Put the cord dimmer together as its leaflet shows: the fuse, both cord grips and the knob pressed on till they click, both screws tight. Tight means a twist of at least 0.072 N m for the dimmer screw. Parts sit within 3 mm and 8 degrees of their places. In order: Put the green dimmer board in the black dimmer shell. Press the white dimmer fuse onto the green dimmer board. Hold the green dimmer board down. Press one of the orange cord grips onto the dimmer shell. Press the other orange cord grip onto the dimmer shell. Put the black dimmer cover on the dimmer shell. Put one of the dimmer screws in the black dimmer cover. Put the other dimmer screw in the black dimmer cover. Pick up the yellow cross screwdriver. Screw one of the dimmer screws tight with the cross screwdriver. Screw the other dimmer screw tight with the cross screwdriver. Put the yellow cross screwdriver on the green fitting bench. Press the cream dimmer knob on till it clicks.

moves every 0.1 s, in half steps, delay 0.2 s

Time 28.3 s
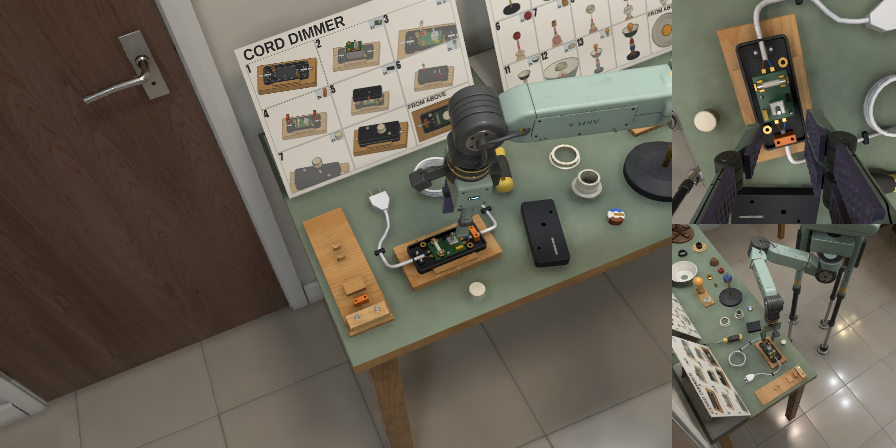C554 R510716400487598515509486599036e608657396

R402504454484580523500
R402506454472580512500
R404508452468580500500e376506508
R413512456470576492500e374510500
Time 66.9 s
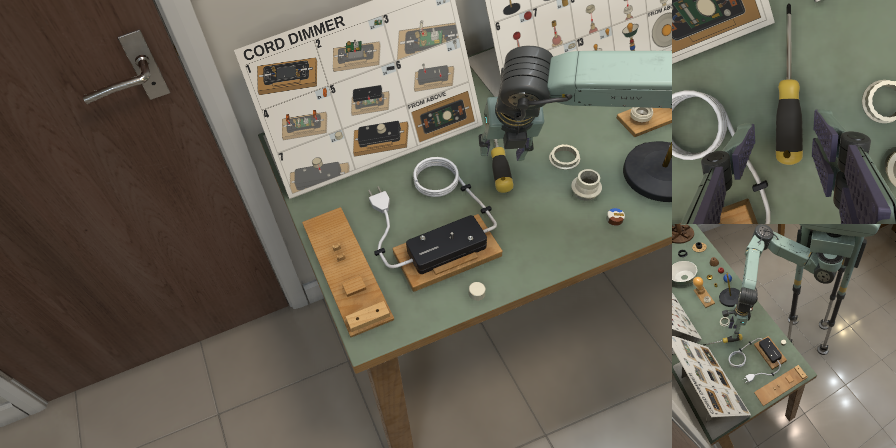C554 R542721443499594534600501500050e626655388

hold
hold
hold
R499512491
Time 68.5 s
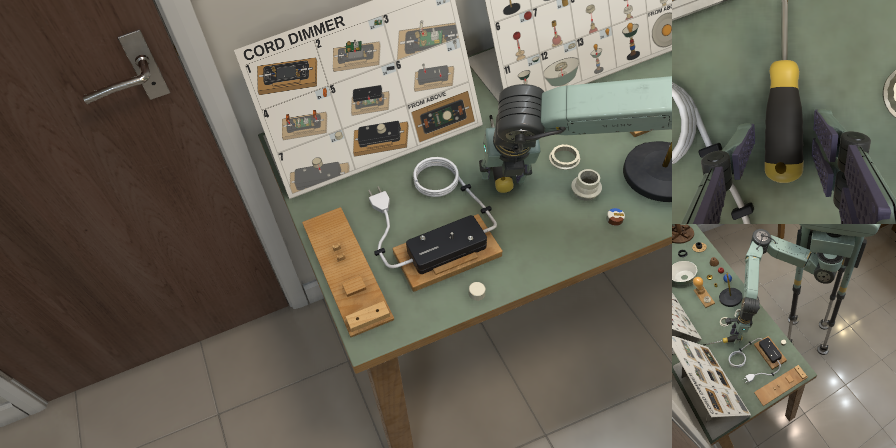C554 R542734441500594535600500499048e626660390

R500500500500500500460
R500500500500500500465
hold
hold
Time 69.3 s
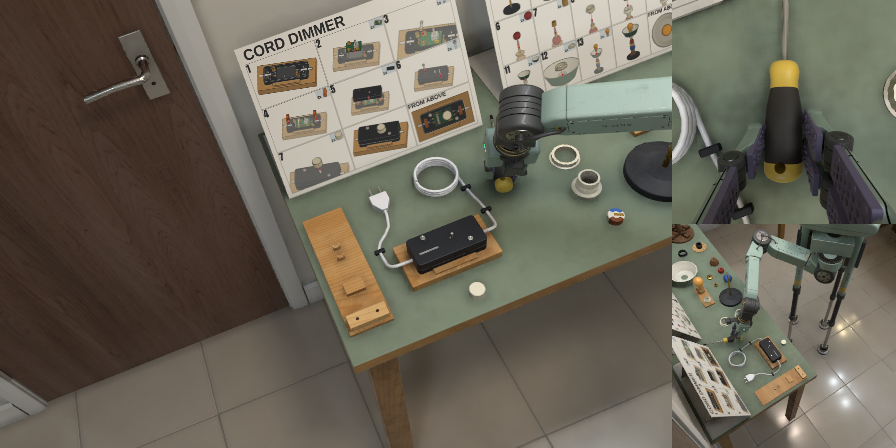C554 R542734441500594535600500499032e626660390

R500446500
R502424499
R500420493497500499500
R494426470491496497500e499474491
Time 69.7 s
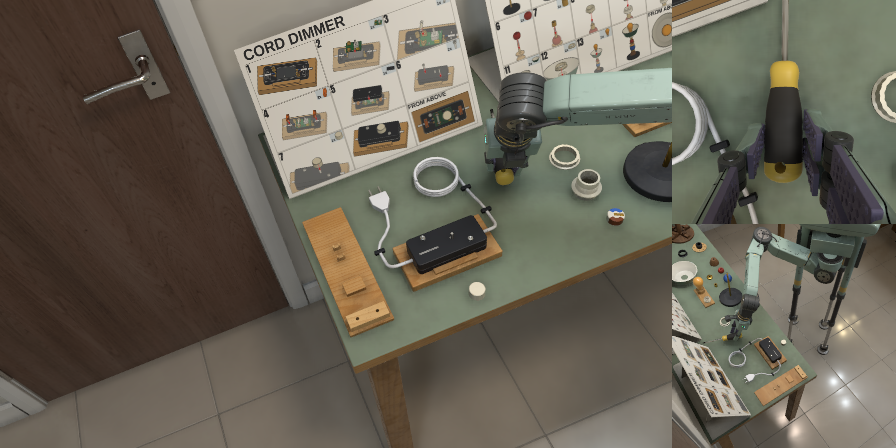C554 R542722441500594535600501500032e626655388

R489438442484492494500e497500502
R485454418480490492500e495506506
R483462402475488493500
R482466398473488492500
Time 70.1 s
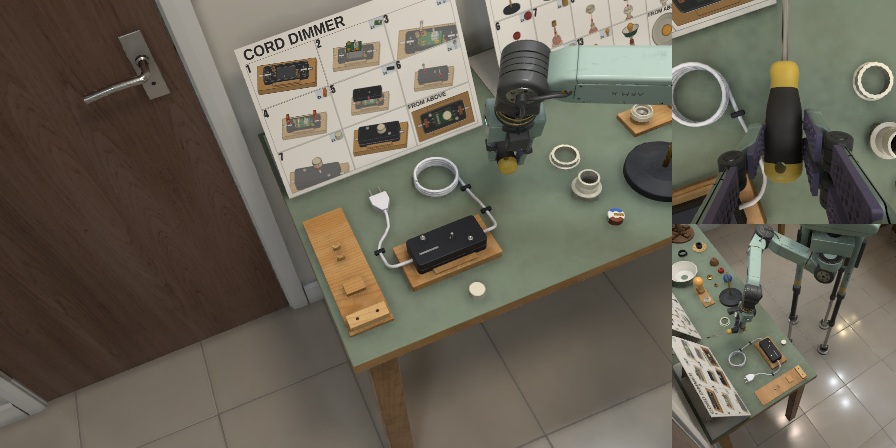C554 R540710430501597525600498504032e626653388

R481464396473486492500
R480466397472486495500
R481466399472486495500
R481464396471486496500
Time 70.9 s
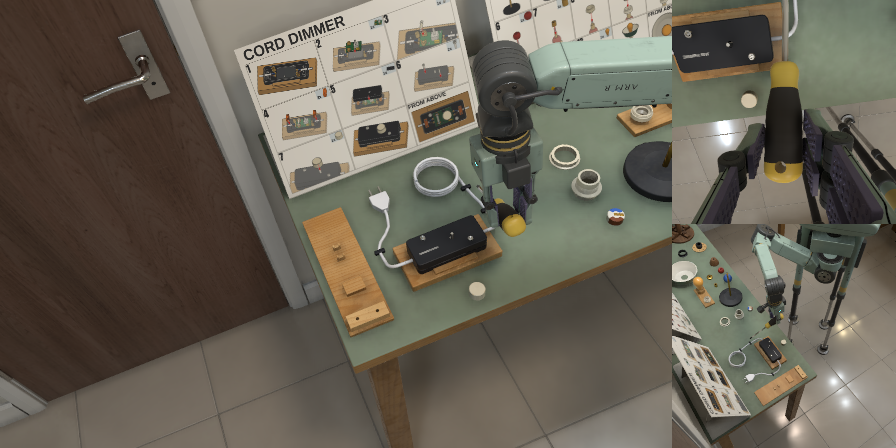C554 R533695386508599487597495525032e618647389

R484472407474488498500
R487502429478492500500
R491534455486496500500
R496556476
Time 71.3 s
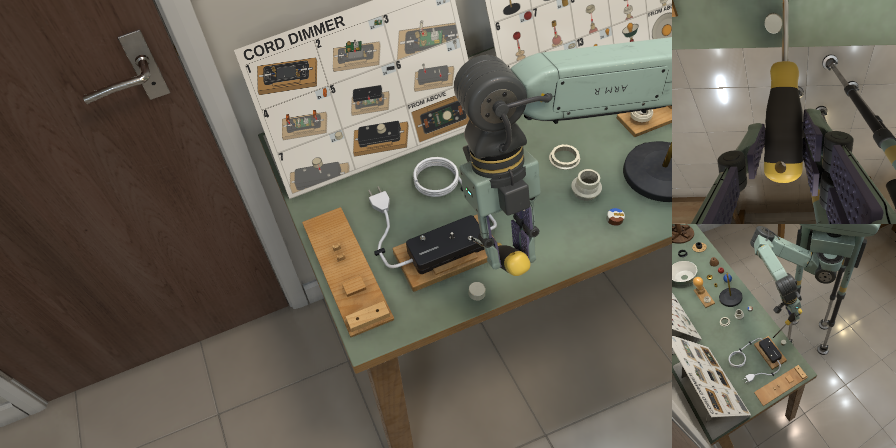C554 R530691366511595471594499534032e612647391

R499562491497500499500
R500554500
R498540501
R500522500
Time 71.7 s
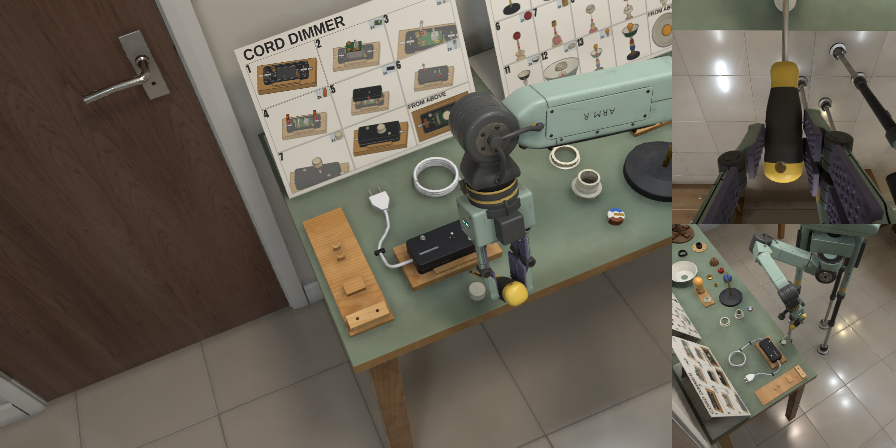C554 R530704363512594467594500535032e612653394

hold
R500500500
hold
R498500501
R497506507
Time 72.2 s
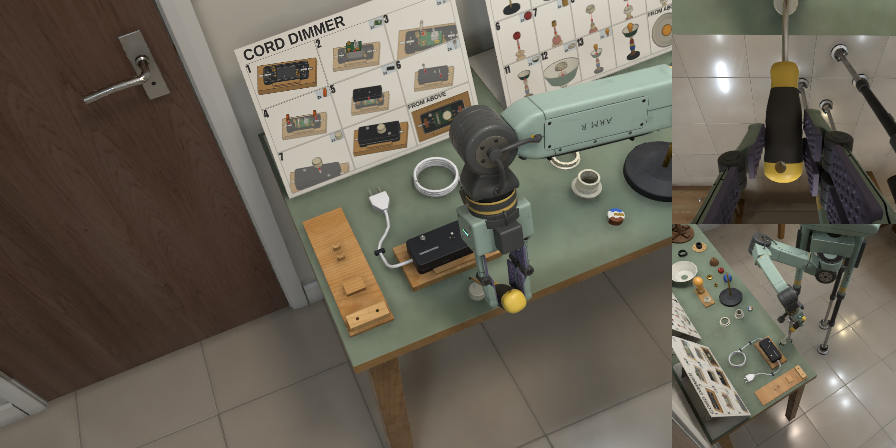C554 R530706363512594468594500535032e612654394

R496510512500498500500
R495510513
R495506511
R495498511503500501500
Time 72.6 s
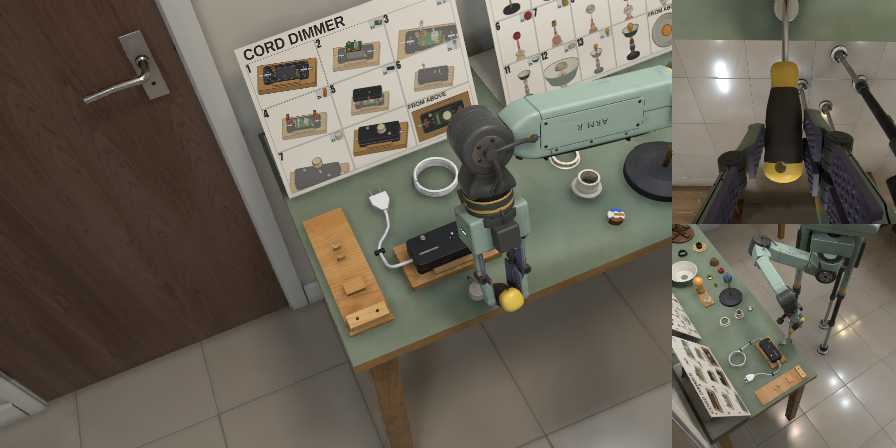C554 R529707365512594468593500536032e611655395

R495490513507500503500e500500500
R494482516508500504500
R493478522509500503500
R491478526512500504500
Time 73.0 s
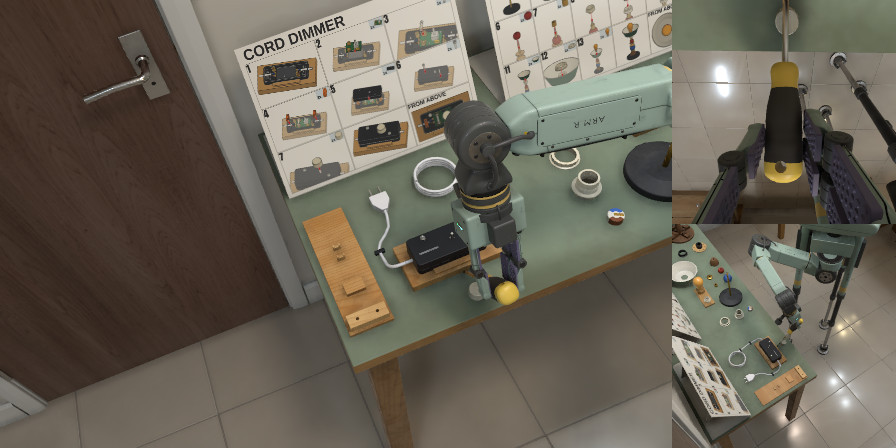C554 R528706368511595471593500536032e611655395

R489480527512500504500
R489482527513500505500
R489484527513500505500
R489486530513500505500
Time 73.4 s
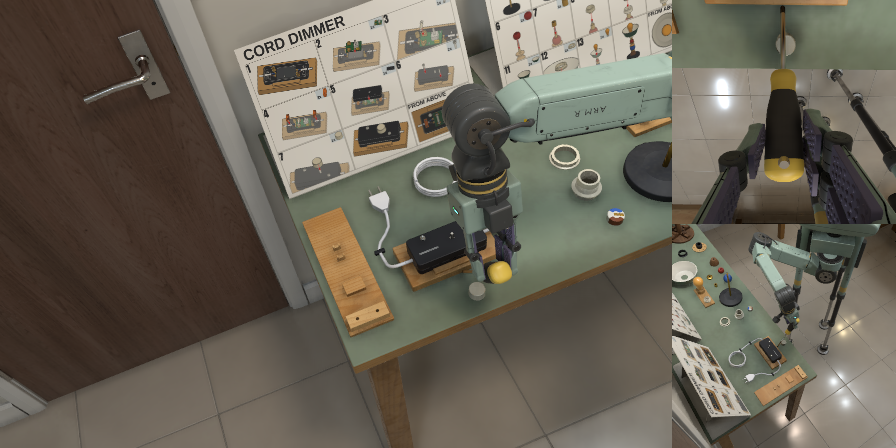C554 R526701373509597478593500536031e610651394

R488488532515500507500
R490490531513500505500
R490490531513500505500
R490492531515500504500
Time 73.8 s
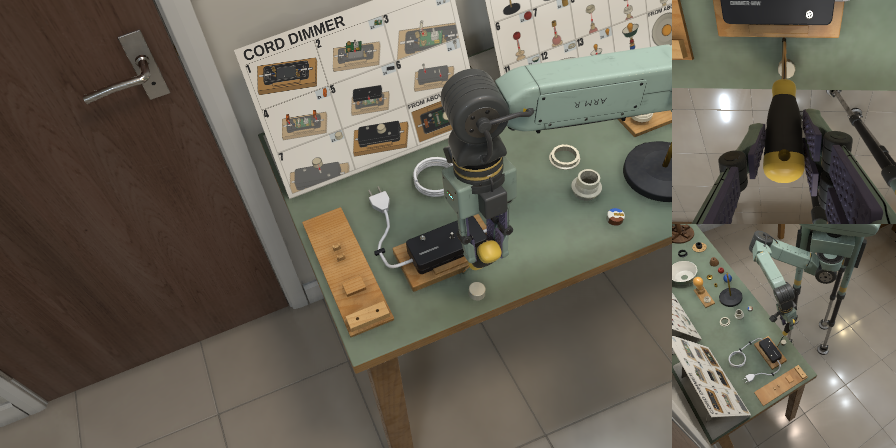C554 R523698380505599486593500536031e610649393

R488494532515500504500
R488498532515500504500
R488502532512500504500
R491504528512502504500
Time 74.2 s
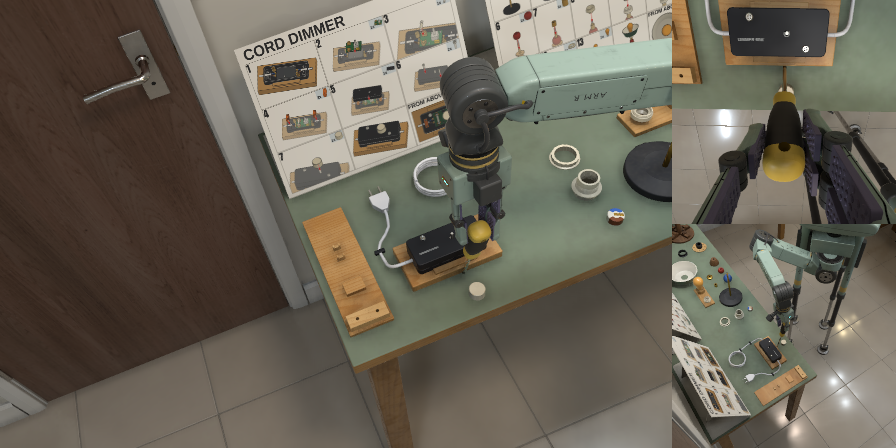C554 R521696387501600495593501536031e609647392

R492508523511502502500
R496508512508500502500
R499510506
hold
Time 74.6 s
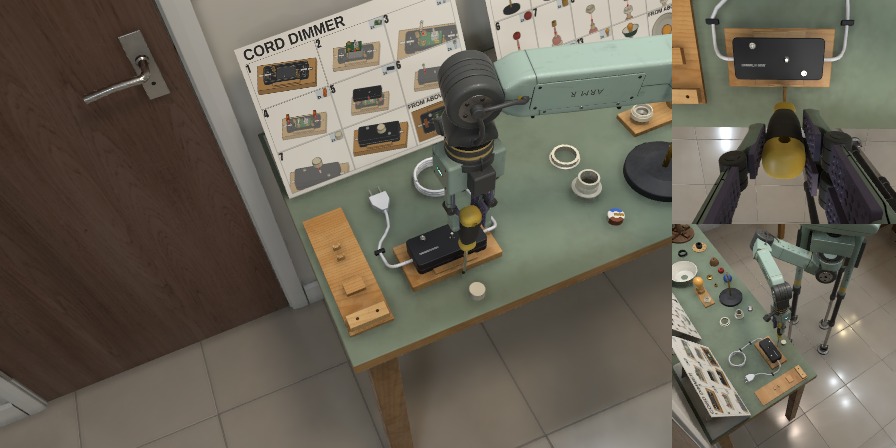C554 R519696391500600499593501536031e609647392

hold
R502506499
R502498496
R502476496e497498499
R502450496e490508507
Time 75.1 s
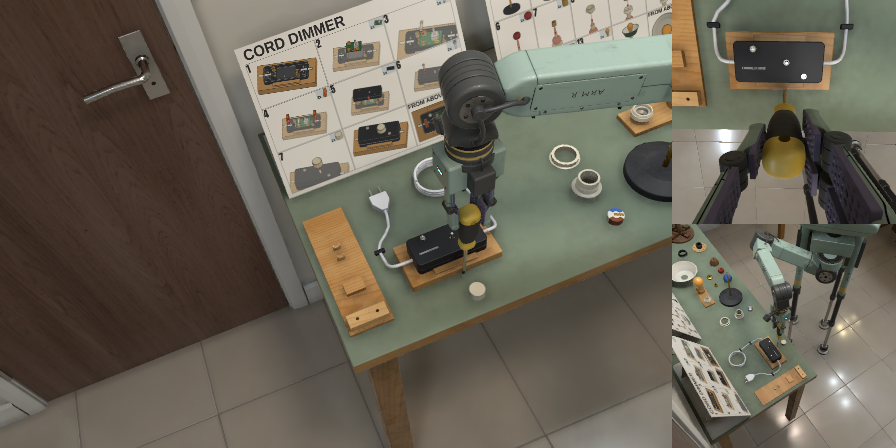C554 R519695390499600500593501536031e609646392

R502430499500498500500e486500505
R501426502500490500500
R501442504500460500500e488484496
R502462506500426500500e489504505
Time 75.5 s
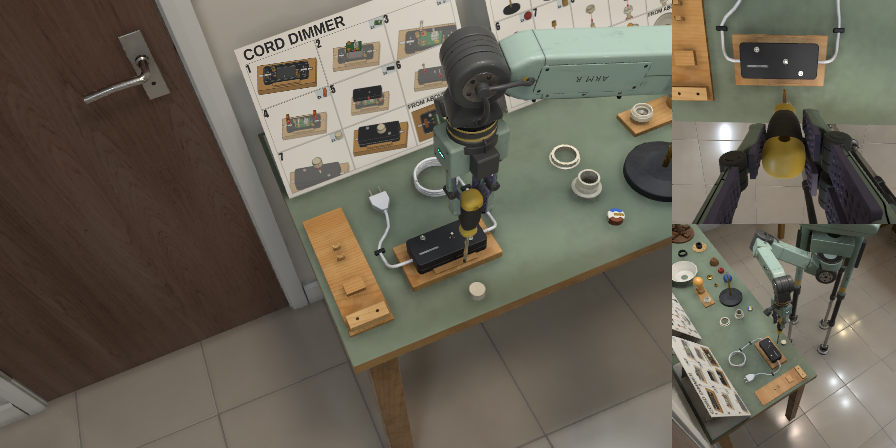C554 R520682390499600501592501539031e607645392

R503482508502406499500e489526515
R504494509503398501500e497518509
R504498509503396501500e506502498
R505498511503396501500e508494494
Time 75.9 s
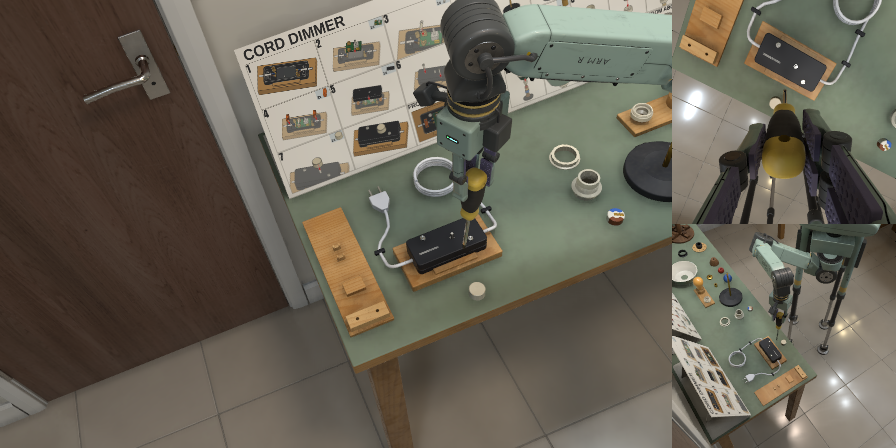C554 R520677392499600501551500586031e605648394

R504498509503396501500e504502499
R504498509503392501500e506498498
R504498509503396501500e506500498
R504496509504394499500e506500498
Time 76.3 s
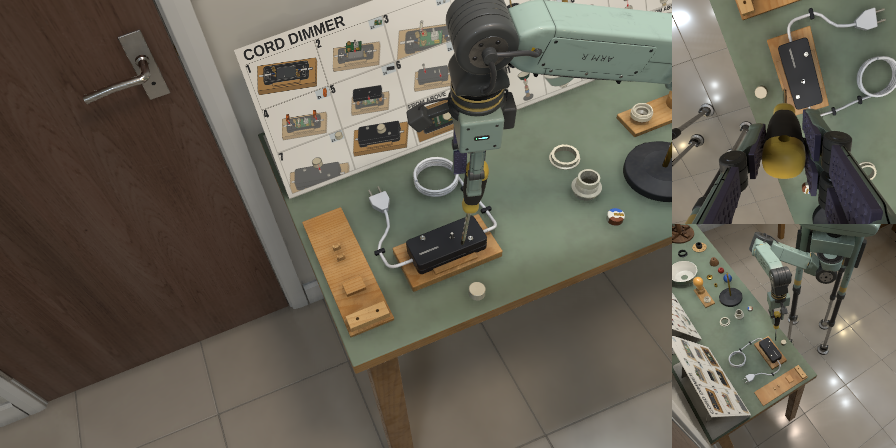C554 R521676394498600502475498597031e607648393

R504498509504396499500e501506502
R502498510504394499500e503502501
R502498510504394499500e505496497
R505496511506396498500e504502499
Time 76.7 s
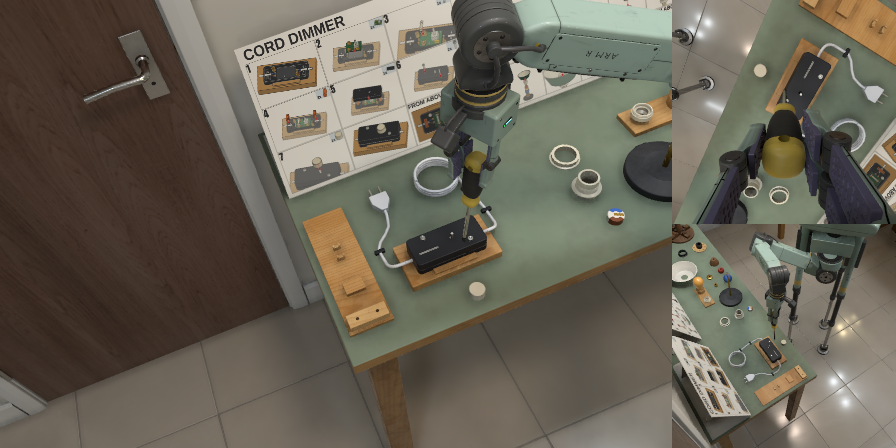C554 R522676396496600502409496542031e608649393

R505498511506394498500e507496495
R504498509506394498500e503504501
R504496509506396498500e504500499
R504498509506396498500e504502499
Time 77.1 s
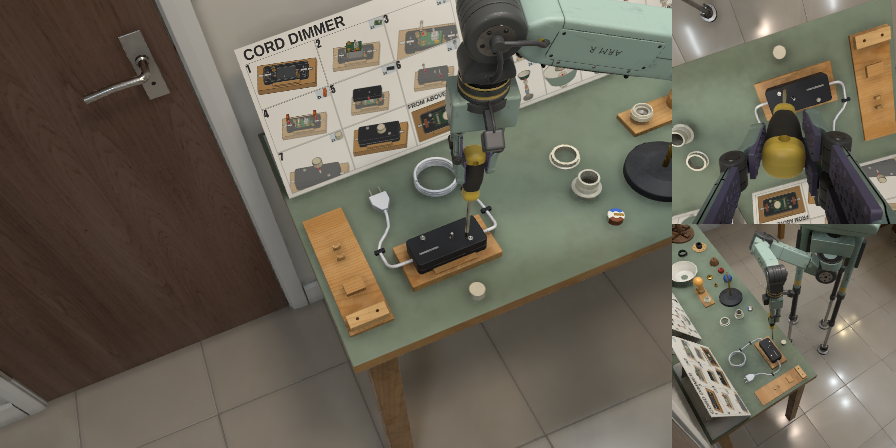C554 R523675398496600503403496475031e609649393

R504504509505406497500e508494494
R503510508503420498500e506506501
R501520504504448499500e505518507
R500528500503474501500e506524508
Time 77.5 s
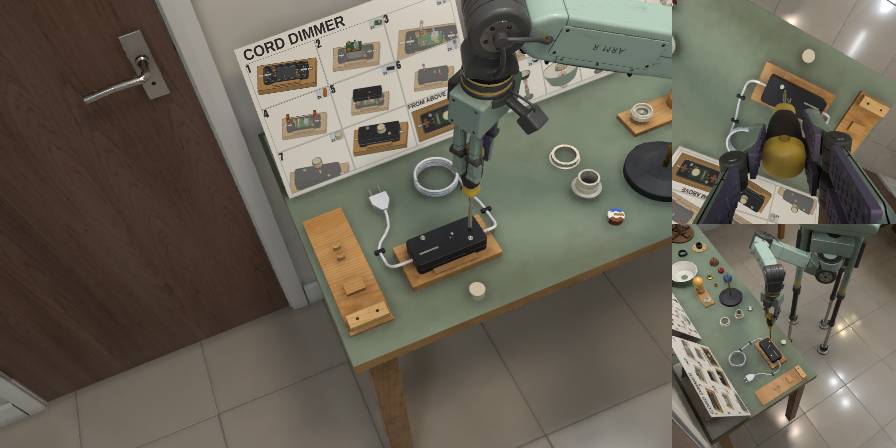C554 R523677401495600503446500416031e610649393

R500520500e502514503
Re500502500
hold
hold
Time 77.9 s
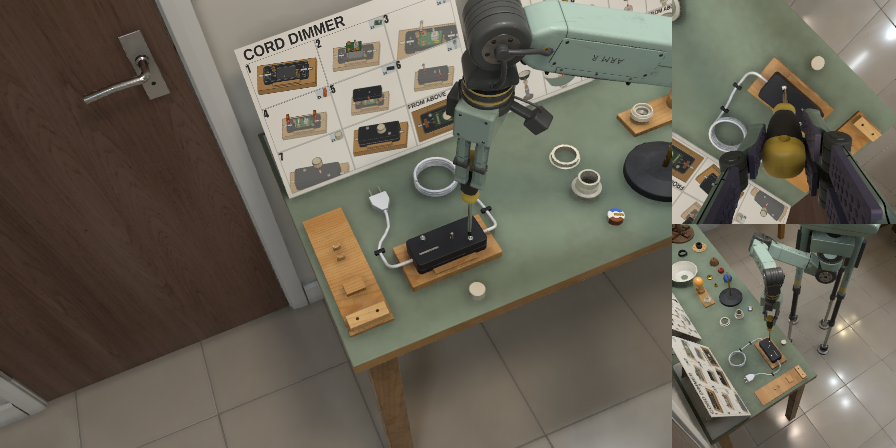C554 R523680401494600504452501412031e611652394

R502504499
R503508501
R503510501
R500510500
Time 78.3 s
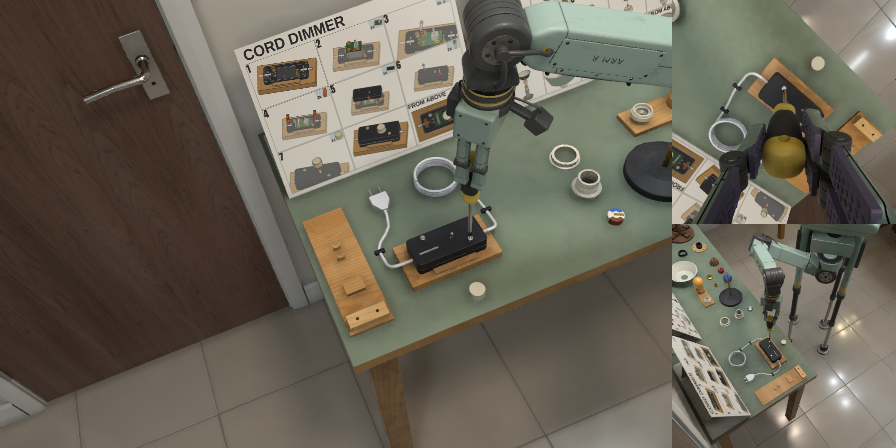C554 R524681401494600504451501413031e612652394

R500508500
R500506500500504500500
R499506498499526498500
R498508497499554498500
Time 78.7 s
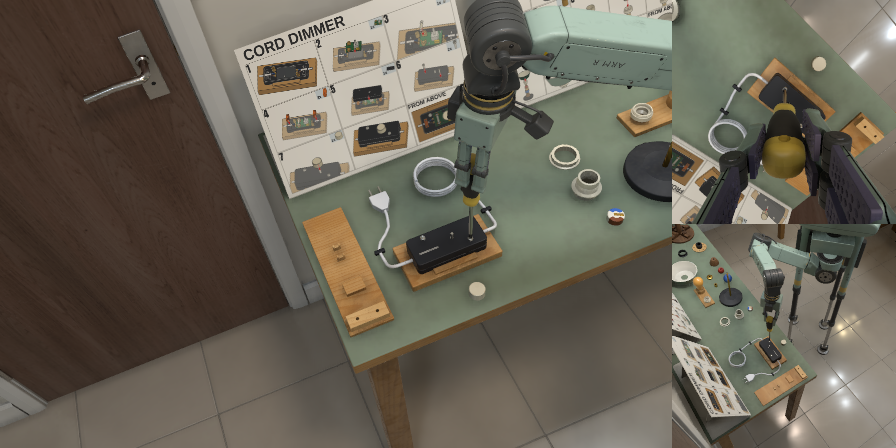C554 R524682401494600504450501413031e612653394

R498508497499584498500
R496508498499604498500
R494506499499608498500e487478495
R494506499499610498500e483494504
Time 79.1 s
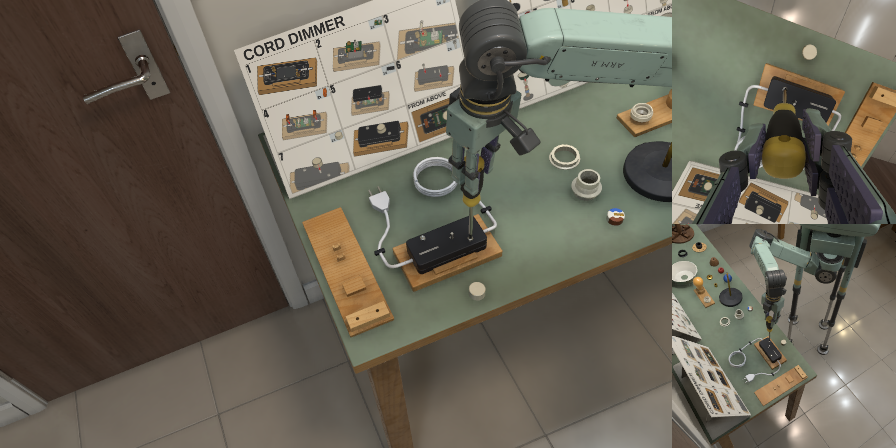C554 R523682400497600507411501454031e612646391

R496506501500614500500e481502508
R496506501500612500500e483502507
R497506502500610500500e481506508
R495506503499612498500e483506507
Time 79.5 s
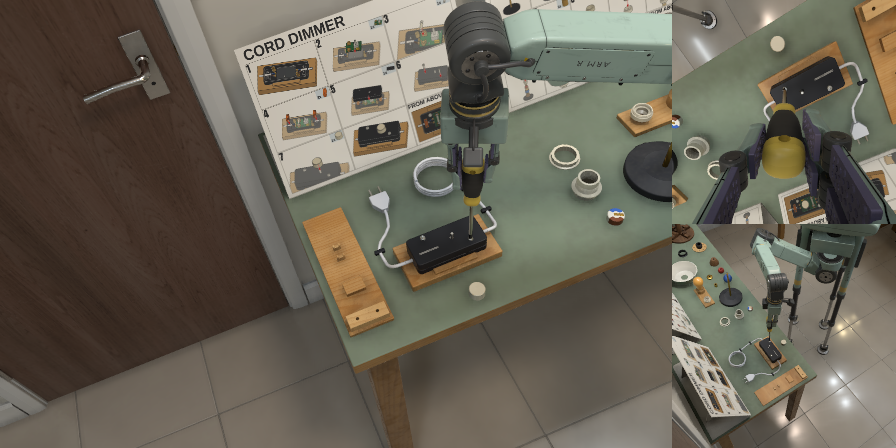C554 R522683400503600506406500534031e607645392

R496506505499612498500e486504505
R498506504500612500500e491504504
R499506503500610500500e497498499
R501506504500612500500e502498499
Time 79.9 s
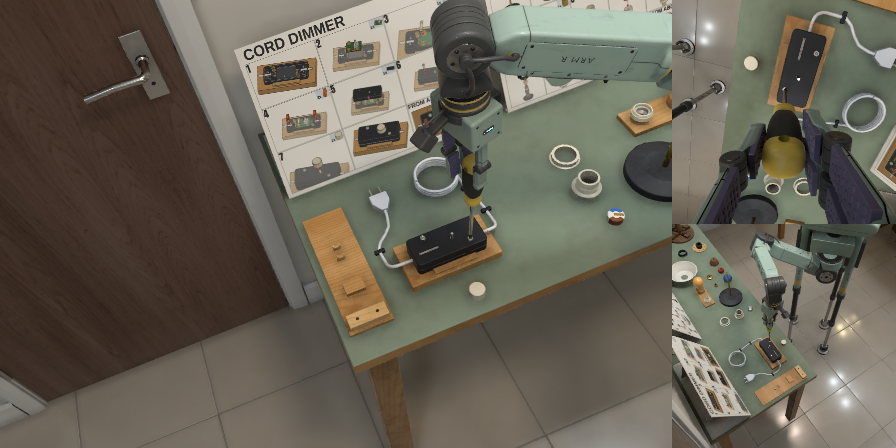C554 R521683401506600502470500596031e604645393

R502506506499614498500e501502502
R502506506499612498500e504506502
R503506505499614498500e507506500
R503506505499612498500e512506499
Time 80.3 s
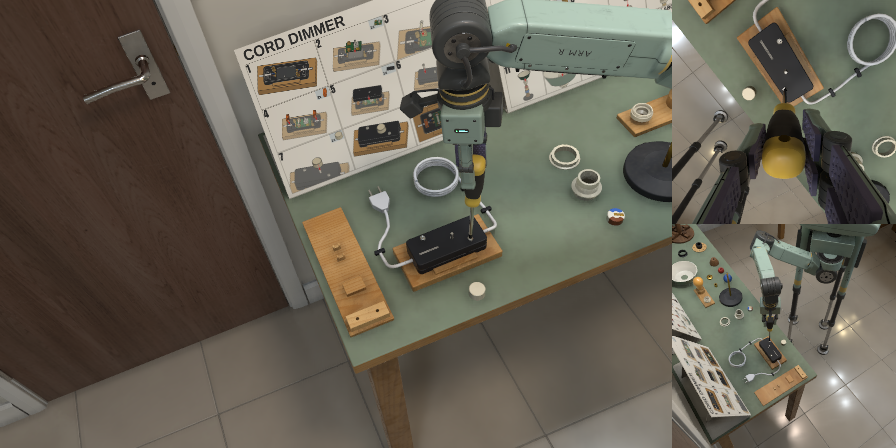C554 R521683402506600497542501591031e604645393

R504506502499612498500e514506500
R506506501499610498500e518504497
R506506501499610498500e518502495
R506506501499614498500e519508496
